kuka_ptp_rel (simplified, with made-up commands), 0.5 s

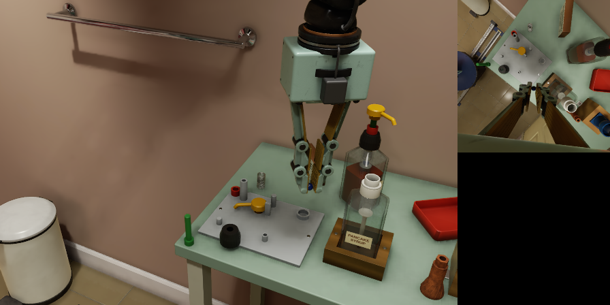R joints -42 51 76 0 54 -80, 721 626 158, -1 -1 -100, 85 53 -1, 12. Torso joints 164. Camera 872 -13 600, -37 77 -52, 90 43 0

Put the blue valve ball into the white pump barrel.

PTP_REL {A1 2.18, A2 4.68, A3 -18.57, A4 0.19, A5 13.84, A6 5.33}
GRIP(8.7)
